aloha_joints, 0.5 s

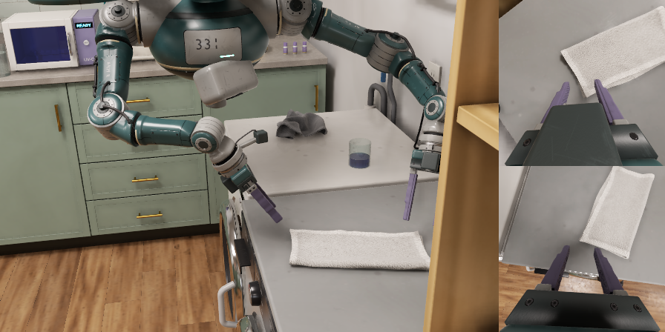R joints 45 13 -74 86 -116 59 -32, 293 95 67, -3 56 -83, 100 6 1, 48. L joints 31 66 -48 65 102 -50 -55, 382 394 63, 39 -29 -87, -57 -82 2, 49. Torso joints 668. Camera 1396 -93 661, -91 12 -40, 14 99 -4
[0.539, 1.147, -0.830, 1.128, 1.785, -0.875, -0.965, 0.61, 0.790, 0.228, -1.292, 1.496, -2.029, 1.033, -0.561, 0.60, 0.668]

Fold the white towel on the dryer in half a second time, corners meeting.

[0.612, 1.138, -0.854, 1.160, 1.707, -0.913, -0.746, 0.61, 0.877, 0.649, -1.232, 1.829, -1.807, 1.179, -0.882, 1.00, 0.668]
